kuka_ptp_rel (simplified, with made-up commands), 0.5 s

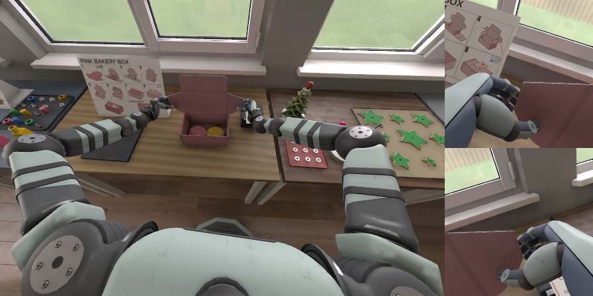R joints 90 21 59 79 -2 36 6, 691 -5 152, 47 77 -43, 86 -51 1, 35, tips 13 15 104, 17 63 105, 3 63 105, -11 63 102. L joints 91 61 55 84 -13 11 -7, 665 328 151, 58 -70 -42, -77 -64 0, 35, tips 13 -16 105, 17 -63 105, 3 -63 105, -10 -63 102. Torso joints 683. Base. Head 7 58. Camera 124 10 661, 52 6 -85, 12 -99 0

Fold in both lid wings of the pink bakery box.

R: PTP_REL {A1 0.01, A2 -0.03, A3 0.03, A4 -0.05, A5 0.05, A6 -0.03, A7 0.02}
R: GRIP(18.3)
R: SET_thumb({thumb_x 0.1, thumb_y 5.7, thumb_z 0.1})
R: SET_index({index_x 0.0, index_y -7.1, index_z 0.0})
R: SET_middle({middle_x 0.0, middle_y -7.1, middle_z 0.0})
R: SET_ring({ring_x 0.0, ring_y -8.0, ring_z 0.0})
L: GRIP(15.9)
L: SET_thumb({thumb_x 0.1, thumb_y -7.0, thumb_z 0.1})
L: SET_index({index_x 0.0, index_y 7.1, index_z 0.3})
L: SET_middle({middle_x 0.0, middle_y 7.3, middle_z 0.0})
L: SET_ring({ring_x 0.0, ring_y 7.5, ring_z 0.0})
